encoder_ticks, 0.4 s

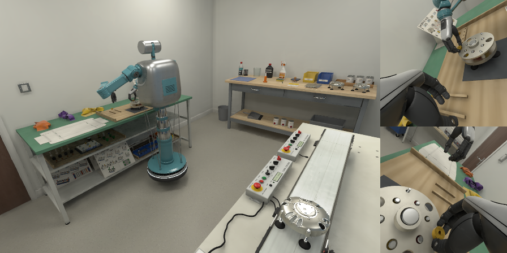R joints 76 17 -101 71 97 -36 -30, 497 5 102, 0 -1 -100, 24 97 -1, 19, tips 14 30 124, 23 67 124, 7 61 125. L joints 26 61 -32 112 70 -58 -12, 432 275 166, 0 0 -100, -71 70 0, 34, tips 15 -22 124, 24 -71 125, 7 -71 125. Torso joints 410. Base. Camera -1534 1245 739, 62 -67 -41, -75 -66 -4
2916,2242,902,2859,3151,1633,1708,19,14,30,124,23,67,124,7,61,125,2342,2742,1688,3325,2848,1386,1912,34,15,-22,124,24,-71,125,7,-71,125,410,0,0,2048

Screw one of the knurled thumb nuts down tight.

2949,2264,829,3007,2692,1663,2433,4,16,36,122,23,67,124,7,57,123,2341,2743,1688,3326,2848,1386,1913,34,15,-22,124,24,-72,126,7,-71,125,410,0,0,2048
